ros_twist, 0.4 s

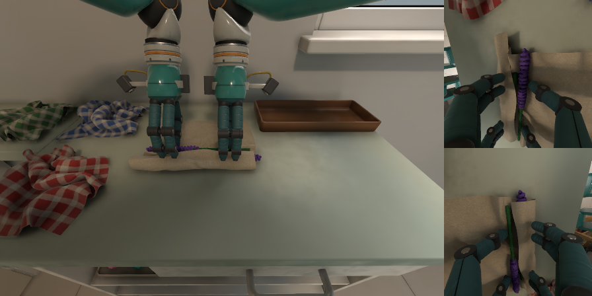R 444 -15 825, -37 0 -93, -93 1 37, 39, tips 0 -26 144, 12 30 147, -12 30 147. L 450 101 826, -37 1 -93, 93 -1 -37, 39, tips 0 26 145, 12 -29 146, -12 -29 147. Base. Head 0 42. Camera 191 0 1050, 74 0 -67, 0 -100 0

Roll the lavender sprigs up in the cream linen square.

right_twist: {linear: {x: 0.014, y: 0.000, z: 0.001}, angular: {x: 0.01, y: 0.20, z: 0.00}}
right_gripper: {position: 0.028}
right_thumb: {thumb_x: 0.000, thumb_y: 0.013, thumb_z: 0.001}
right_index: {index_x: 0.000, index_y: -0.015, index_z: 0.000}
right_middle: {middle_x: 0.000, middle_y: -0.015, middle_z: 0.000}
left_twist: {linear: {x: 0.019, y: 0.000, z: 0.000}, angular: {x: -0.01, y: 0.19, z: 0.01}}
left_gripper: {position: 0.029}
left_thumb: {thumb_x: 0.000, thumb_y: -0.020, thumb_z: -0.005}
left_index: {index_x: 0.000, index_y: 0.011, index_z: -0.003}
left_middle: {middle_x: 0.000, middle_y: 0.011, middle_z: -0.003}
cmd_vel: {linear: {x: 0.000, y: 0.000}, angular: {z: 0.000}}
head: {pan: 0.00, tilt: 0.00}
